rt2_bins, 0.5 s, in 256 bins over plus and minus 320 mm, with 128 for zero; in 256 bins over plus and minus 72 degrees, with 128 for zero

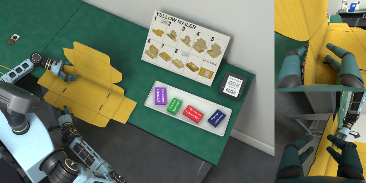R 289 140 12, 34 81 -48, 19 44 88, 35, tips 19 -26 131, 19 25 131, -19 25 131, -19 -25 131. L 479 277 30, 56 -78 -27, -82 -57 -6, 29, tips 19 23 131, 19 -23 131, -19 -23 131, -19 23 131. Base. Camera -66 -714 1692, 37 35 -86, 74 -68 4

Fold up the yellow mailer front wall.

0 126 145 133 134 125 131 175 128 128 128 128 128 128 128 128 128 128 128 128 128 128 128 128 128 128 221 128 128 128 128 128 128 128 128 128 128 129 128 128 128 128
